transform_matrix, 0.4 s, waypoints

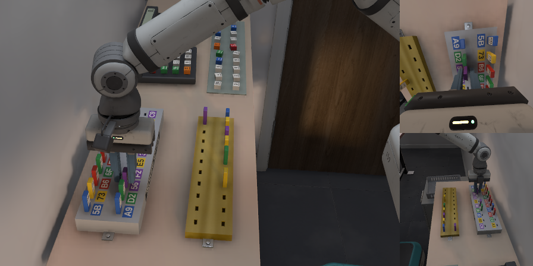R 696 142 27, 0 0 -100, 100 5 0, 15. Camera 498 773 636, 8 -78 -62, -99 -12 3
matrix: -0.051 0.999 0.003 0.696 0.999 0.051 0.002 0.142 0.001 0.003 -1.000 0.027; gripper: 0.015

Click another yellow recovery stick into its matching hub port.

matrix: -0.051 0.999 0.003 0.675 0.999 0.051 0.002 0.138 0.001 0.003 -1.000 0.080; gripper: 0.022
